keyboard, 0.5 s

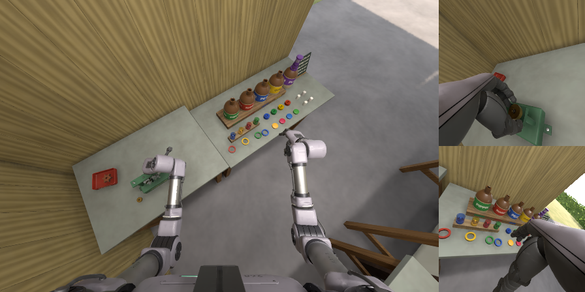R 350 734 299, 0 100 0, 0 0 100, 96, tips 15 -12 123, 26 105 124, 5 106 125, -16 106 122, -40 102 103. L -337 790 187, 0 100 0, 98 0 -18, 35, tips 15 -21 124, 23 -71 125, 5 -72 126, -13 -72 122, -34 -74 110. Base. Camera 954, 0 93 36, 100 0 0

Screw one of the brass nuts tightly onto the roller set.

L> f4 e1 x28 thumb 3 -32 -13 index -2 18 -6 middle 0 9 -4 ring 1 7 0 little 1 8 0
